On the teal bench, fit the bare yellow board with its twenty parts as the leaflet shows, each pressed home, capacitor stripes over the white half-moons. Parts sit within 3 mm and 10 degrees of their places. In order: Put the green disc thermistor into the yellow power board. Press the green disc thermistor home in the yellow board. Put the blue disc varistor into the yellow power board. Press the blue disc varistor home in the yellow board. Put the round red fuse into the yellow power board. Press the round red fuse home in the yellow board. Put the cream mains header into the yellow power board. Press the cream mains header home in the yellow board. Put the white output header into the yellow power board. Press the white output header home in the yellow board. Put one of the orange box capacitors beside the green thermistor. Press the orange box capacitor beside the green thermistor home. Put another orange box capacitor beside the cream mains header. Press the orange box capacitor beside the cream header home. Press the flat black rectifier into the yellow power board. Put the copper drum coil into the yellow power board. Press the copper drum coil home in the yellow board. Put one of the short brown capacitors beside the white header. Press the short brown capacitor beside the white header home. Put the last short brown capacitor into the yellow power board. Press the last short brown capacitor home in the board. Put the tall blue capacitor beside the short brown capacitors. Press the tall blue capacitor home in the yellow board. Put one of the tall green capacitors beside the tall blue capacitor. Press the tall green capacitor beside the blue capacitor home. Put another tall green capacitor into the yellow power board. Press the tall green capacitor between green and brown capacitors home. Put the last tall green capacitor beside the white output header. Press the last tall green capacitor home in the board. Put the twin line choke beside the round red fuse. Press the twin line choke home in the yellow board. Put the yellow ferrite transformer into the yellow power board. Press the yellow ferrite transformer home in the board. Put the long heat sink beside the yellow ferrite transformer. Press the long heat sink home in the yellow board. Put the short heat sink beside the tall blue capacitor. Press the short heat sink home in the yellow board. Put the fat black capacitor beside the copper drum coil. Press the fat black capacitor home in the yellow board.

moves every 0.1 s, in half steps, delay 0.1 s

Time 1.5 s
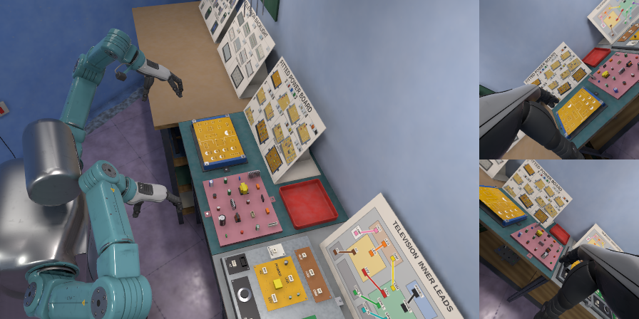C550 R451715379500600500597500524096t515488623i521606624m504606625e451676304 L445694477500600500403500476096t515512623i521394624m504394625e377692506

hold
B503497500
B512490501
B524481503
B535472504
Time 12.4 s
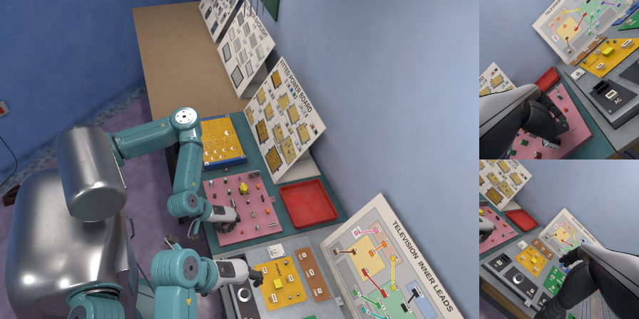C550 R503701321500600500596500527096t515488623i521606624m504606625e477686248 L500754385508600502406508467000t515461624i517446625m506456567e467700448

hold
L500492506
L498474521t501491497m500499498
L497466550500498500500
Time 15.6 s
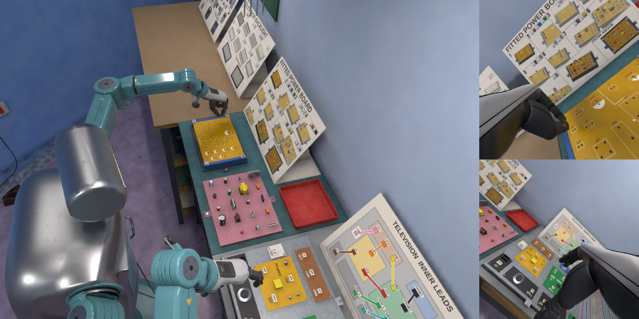C550 R503701321500600500596500527096t515488623i521606624m504606625e477686248 L491751518507600502407508465000t515461624i516446625m507455563e394708495

L499520497
L500514500
L500510500
L500508500
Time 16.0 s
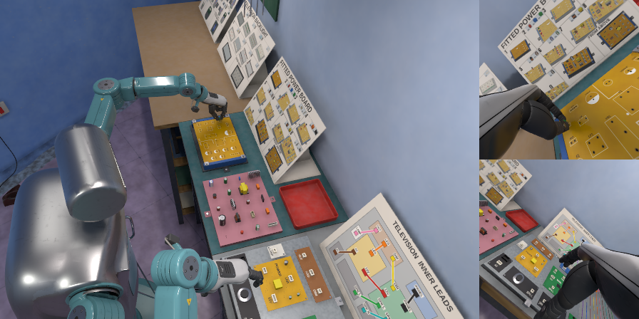C550 R503701321500600500596500527096t515488623i521606624m504606625e477686248 L490755518507600503407508465000t515461624i516446625m507455563e393709495

L500508500
hold
hold
L499498502
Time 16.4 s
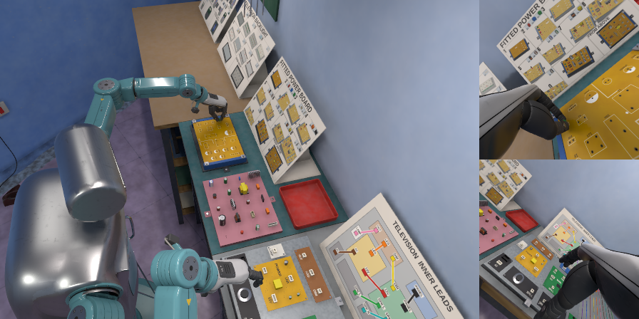C550 R503701321500600500596500527096t515488623i521606624m504606625e477686248 L490756518508600503407508465000t515461624i516446625m507455563e393709495

L499494502
hold
hold
L500504500
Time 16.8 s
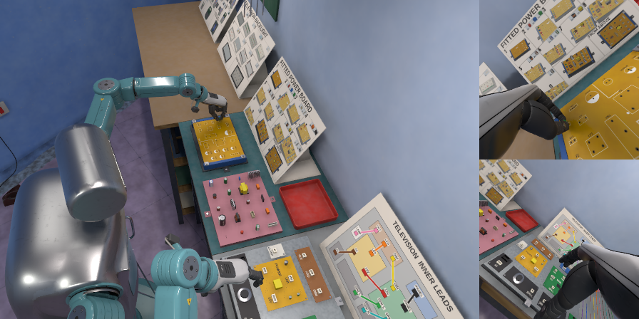C550 R503701321500600500596500527096t515488623i521606624m504606625e477686248 L490756518507600502407508465000t515461624i516446625m507455563e393709495

L500510500
hold
hold
hold
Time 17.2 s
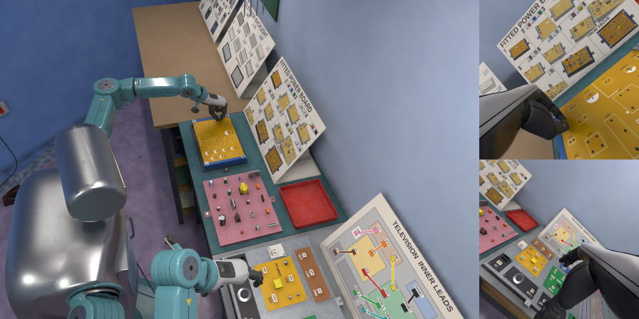C550 R503701321500600500596500527096t515488623i521606624m504606625e477686248 L490756518508600503407508465000t515461624i516446625m507455563e393709495

L500498500
L500494500
hold
hold
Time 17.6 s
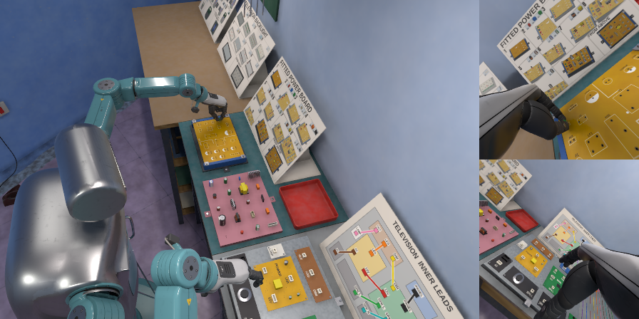C550 R503701321500600500596500527096t515488623i521606624m504606625e477686248 L490756518507600502407508465000t515461624i516446625m507455563e393709495

L502504501
L501508503
L499508502
hold
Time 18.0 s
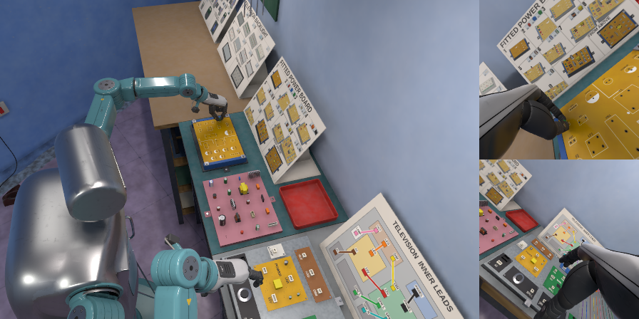C550 R503701321500600500596500527096t515488623i521606624m504606625e477686248 L491756518507600502407508465000t515461624i516446625m507455563e393709495

hold
L500504500
hold
L500502500
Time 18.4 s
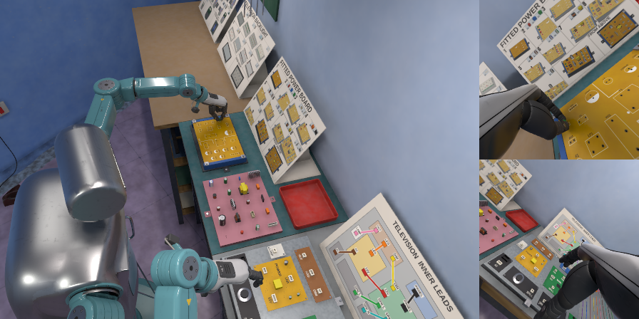C550 R503701321500600500596500527096t515488623i521606624m504606625e477686248 L490756518508600503407508465000t515461624i516446625m507455563e393709495

L500496500
L500494500
L498496499
L498502499
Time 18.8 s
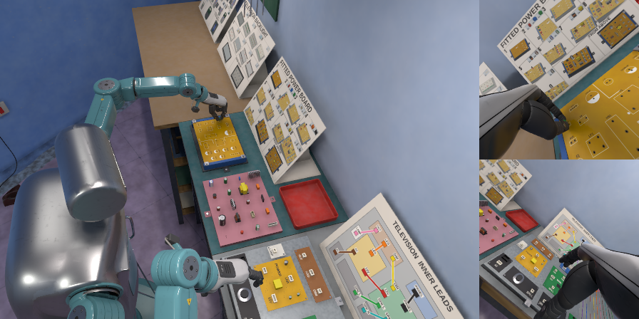C550 R503701321500600500596500527096t515488623i521606624m504606625e477686248 L490756518507600502407508465000t515461624i516446625m507455563e393709495

L498508499
L500508500
hold
hold
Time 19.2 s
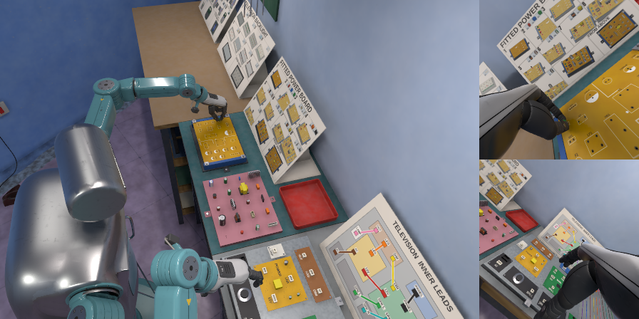C550 R503701321500600500596500527096t515488623i521606624m504606625e477686248 L490756518508600503407508465000t515461624i516446625m507455563e393709495

L500498500
L500494500
hold
L502498501
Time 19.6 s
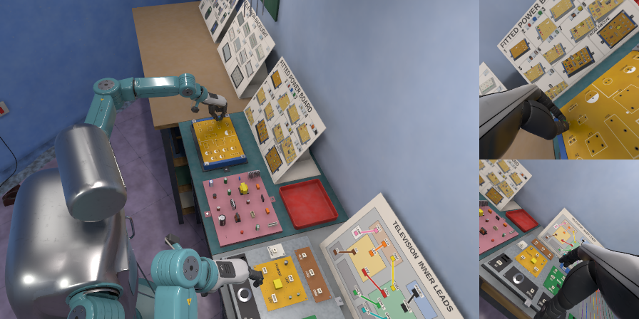C550 R503701321500600500596500527096t515488623i521606624m504606625e477686248 L490756518507600502407508465000t515461624i516446625m507455563e393709495

L502504501
L502508501
L500508500
hold
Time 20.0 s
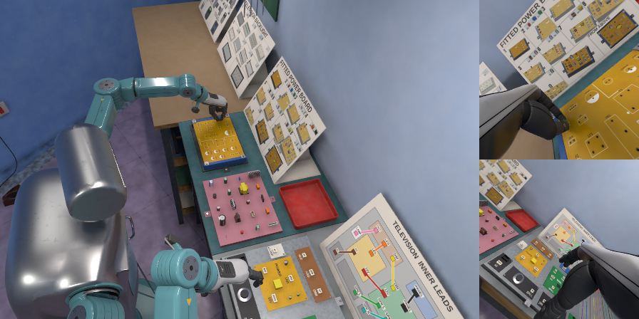C550 R503701321500600500596500527096t515488623i521606624m504606625e477686248 L491756518507600503407508465000t515461624i516446625m507455563e393709495

hold
hold
L500498500
L500494500
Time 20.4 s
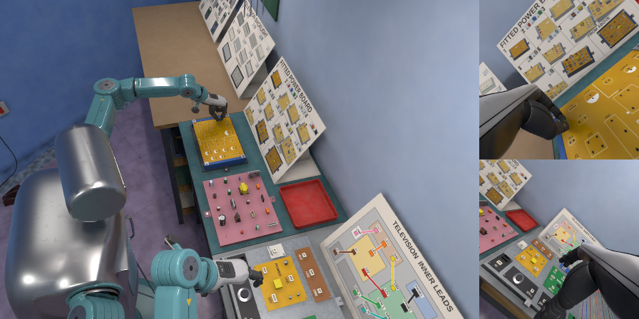C550 R503701321500600500596500527096t515488623i521606624m504606625e477686248 L490756518507600503407508465000t515461624i516446625m507455563e393709495

L499496502
L499498502500498500500
L497504501
L500508500
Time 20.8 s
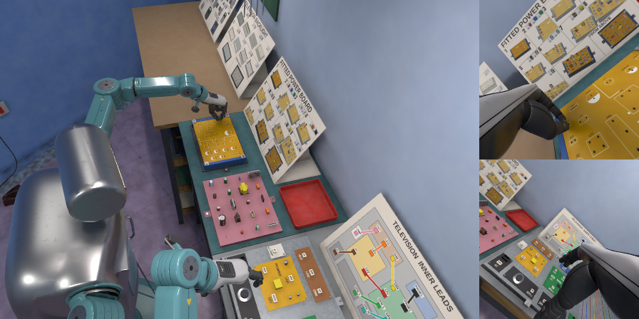C550 R503701321500600500596500527096t515488623i521606624m504606625e477686248 L490756518507600503407508464000t515461624i516446625m507455563e393709495

hold
L500502500
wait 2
Lt501496499i501505498
L500502500t500499500i500501500
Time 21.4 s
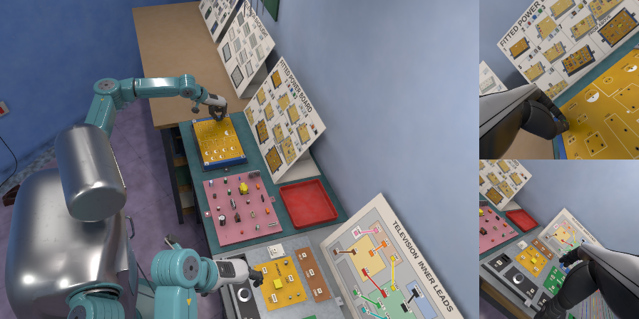C550 R503701321500600500596500527096t515488623i521606624m504606625e477686248 L490757518507600503407508464000t515461624i516446625m507455563e393709495

Lt500501500i500499500
Lt500502500i500498500
Lt500502500i500498500
Lt500503500i499497500
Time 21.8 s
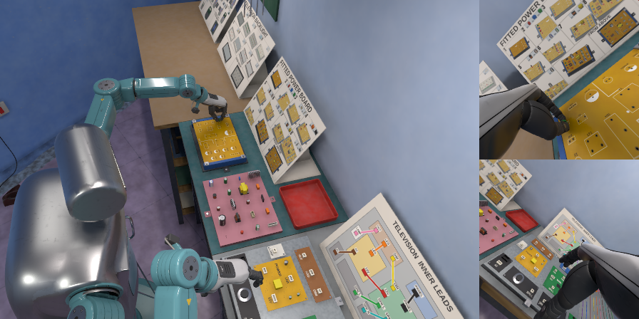C550 R503701321500600500596500527096t515488623i521606624m504606625e477686248 L490757518507600503407508464000t515463624i516444626m507455563e393709495

hold
Li499497500m500500501
Li500498500
hold
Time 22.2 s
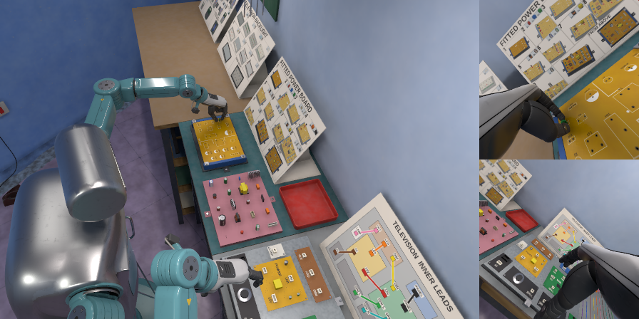C550 R503701321500600500596500527096t515488623i521606624m504606625e477686248 L490757518507600503407508464002t515465624i516441626m507455563e393709495

L502496501499506502500
L504488502498516506500
L504486500500516506500t500496500i500505500m500501511
hold
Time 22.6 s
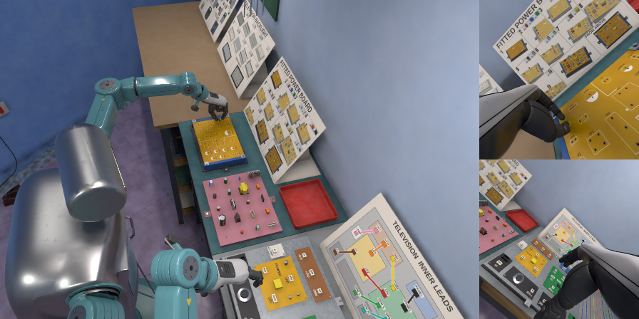C550 R503701321500600500596500527096t515488623i521606624m504606625e477686248 L491755518505600501405505470003t515465624i516440626m507455564e394709495

L500498500500502500500i501506500
Lt500496500i501506499
hold
Lt500501500i500502500
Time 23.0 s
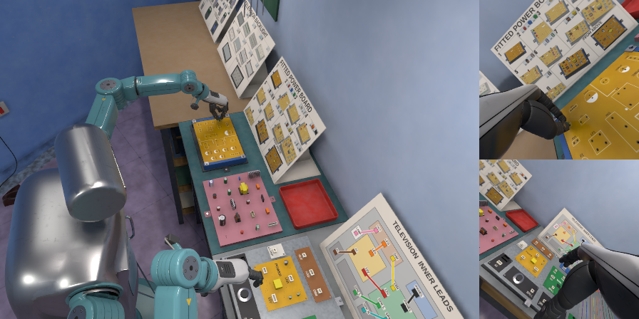C550 R503701321500600500596500527096t515488623i521606624m504606625e477686248 L491755518505600501404505472000t515461624i517447626m507456574e395709495

Lt501495498i501506498m500500499
Lm500500498
L500504500t501493498i501507498m500500497
L500508500i501505498
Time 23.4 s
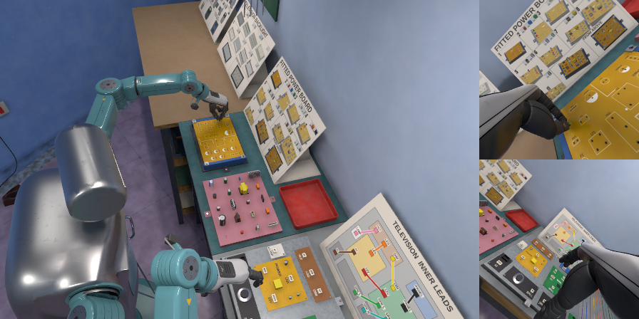C550 R503701321500600500596500527096t515488623i521606624m504606625e477686248 L491755518505600501404505472000t515461624i517449625m507456573e395709495

L500516500
L499524502
L497526501t500492498m500500499
hold
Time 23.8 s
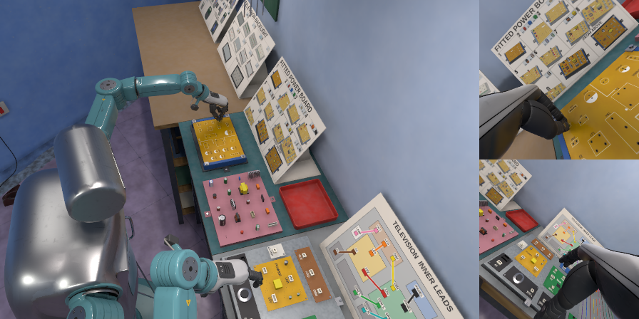C550 R503701320500600500596500527096t515488623i521606624m504606625e477686248 L491755518506600502404506472000t515462624i517451625m507456571e395709495

L497524501
Lt501493498i500504499
hold
L497522503
L497510503
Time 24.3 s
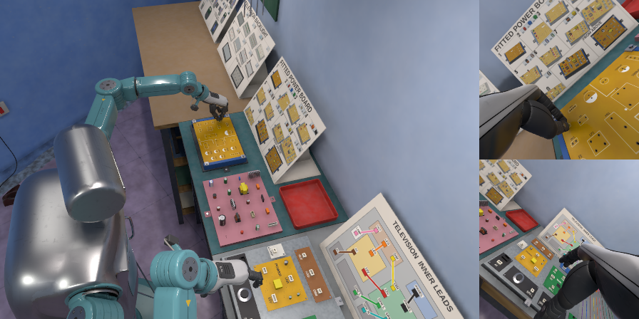C550 R503701320500600500596500527096t515488623i521606624m504606625e477686248 L491756518506600502404506472000t515461624i517450625m507456571e395709495

L499498502t501495499i501504499
L499498502t500499500i500502500
Lt500501500i500499500
Lt500502500
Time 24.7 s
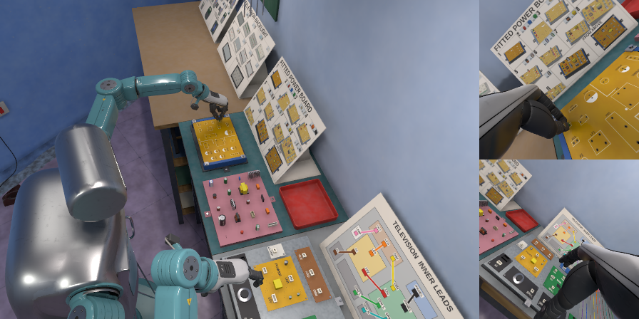C550 R503701321500600500596500527096t515488623i521606624m504606625e477686248 L491755518505600501404505472000t515461625i517449625m507456571e395709495

Lt500502500i500498500
Lt500503500i500498500
R500500500 Lt500506500i499493500m500500501
Lt500506500i498490500m500500502
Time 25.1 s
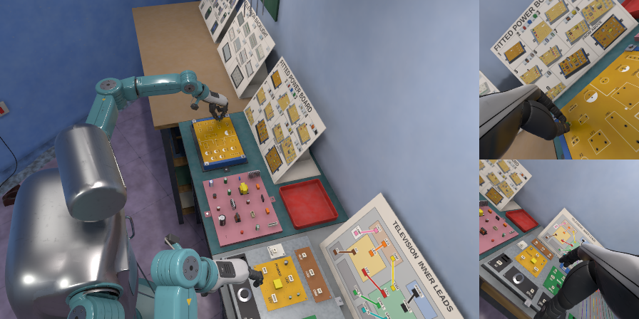C550 R503701321500600500596500527096t515488623i521606624m504606625e477686248 L491755518505600501404505472000t515464624i517447625m507456571e395709495

Lt500503500i499493500m500500503
hold
hold
L499506497502494496500
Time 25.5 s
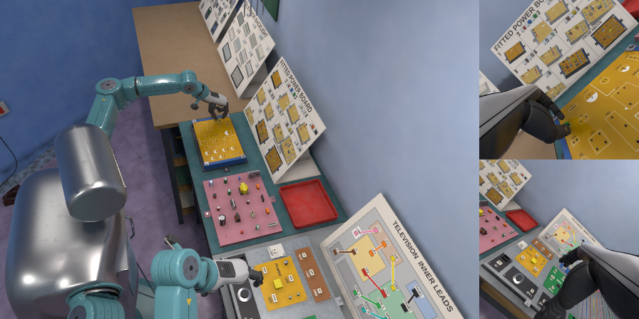C550 R503701321500600500596500527096t515488623i521606624m504606625e477686248 L491755518505600501404505472006t515468624i516439625m507456573e395709495

L499512497500488494500t500496500i500503500m500500501
Lt500494500i500505500
L500504500501496498500
Lt500495500i500505500
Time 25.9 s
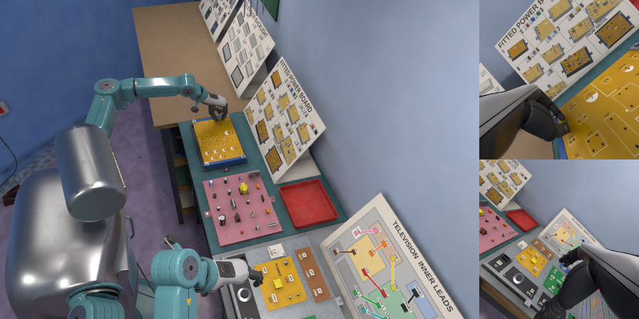C550 R503701321500600500596500527096t515488623i521606624m504606625e477686248 L491757518507600502406508467000t515464625i516442626m507456574e394709495

Lt501500500i500505500
Li501505500
Lt501496499i501503499
L500498500t500491497i501506497m500500498
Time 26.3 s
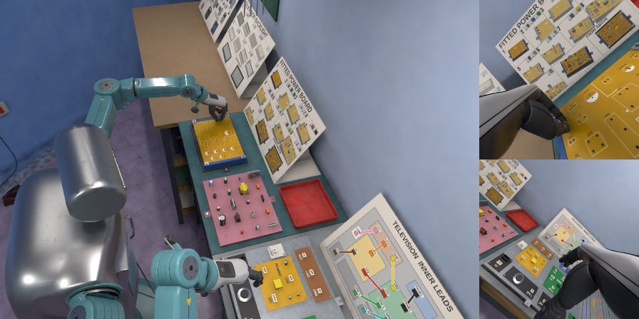C550 R503701321500600500596500527096t515488623i521606624m504606625e477686248 L491757518508600503406508467000t515464625i516446626m507456574e393709495

Lt501487496i502509496m500500497
Li501508496m500500497
Li501508496m500500497
L498498499i501507496m500500497
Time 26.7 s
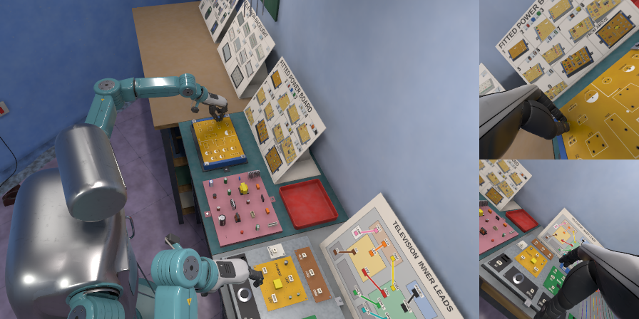C550 R503701321500600500596500527096t515488623i521606624m504606625e477686248 L491756518508600502406508467000t515463625i517448626m507456571e393709495

Lm500500497
hold
Lm500500497
L502498501
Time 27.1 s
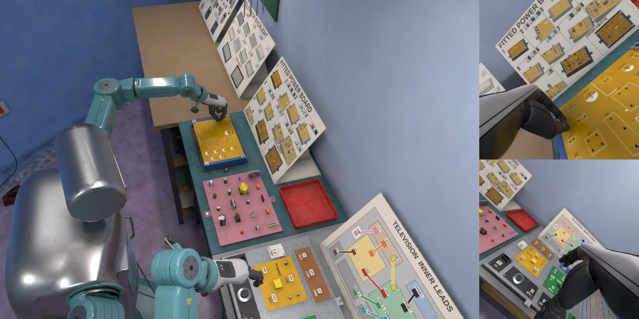C550 R503701321500600500596500527096t515488623i521606624m504606625e477686248 L490757518507600502406508467000t515461624i517446625m507456568e393709495

L502500501
Lt501490497i501510497m500500497
hold
hold
Lm500499498
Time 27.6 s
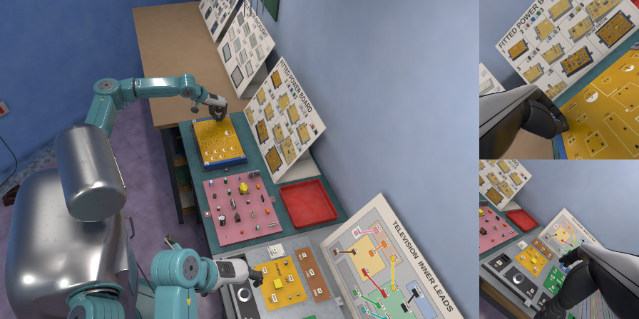C550 R503701321500600500596500527096t515488623i521606624m504606625e477686248 L490757518508600502406508467000t515462624i516446626m507456564e393709495

L500500500t501492497i501507497m500499499
Lt500497499i500502499m500500501
Lt500501500i500499500m500501501
Lt500501500i500499500
Lt500502500i500498500
L500502500t500502500i499498500
Lt500505500i499495500m500500502
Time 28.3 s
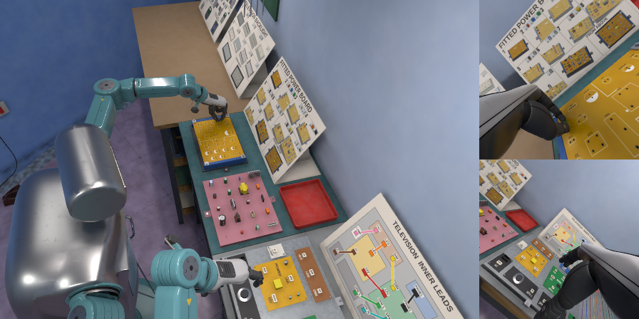C550 R503701321500600500596500527096t515488623i521606624m504606625e477686248 L490757518508600503406508467000t515464624i516444626m507456564e393709495

Lt500504500
Lt501502500m500501507
hold
L500498500499502502500m499499504
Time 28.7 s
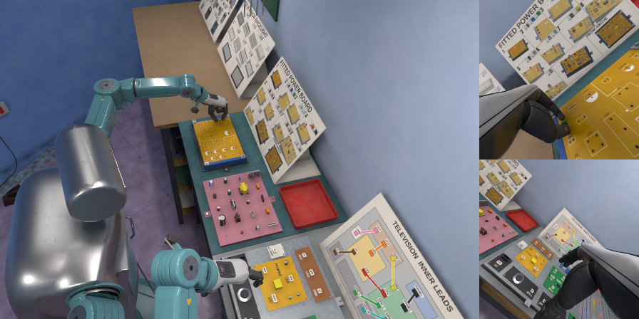C550 R503701321500600500596500527096t515488623i521606624m504606625e477686248 L490757518508600503406508467004t515467624i516440626m507457569e393709495

L502492501498508504500m499500502
L504486502500512506500m500500502
L502490501m500500502
L500496500499504502500m500500502
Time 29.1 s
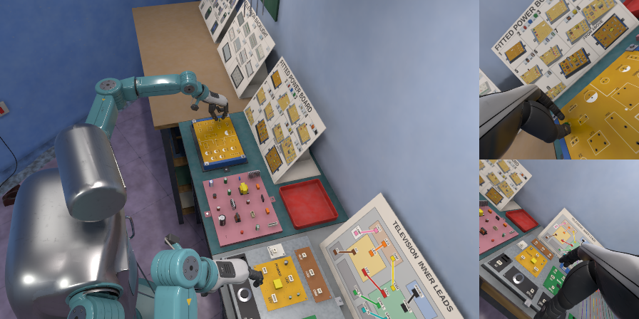C550 R503701321500600500596500527096t515488623i521606624m504606625e477686248 L491755518505600502404505472004t515467624i515440626m506457572e395709495

hold
Lt500497500i501503500m500500501
Lt500495500i501506500
Lt500495500
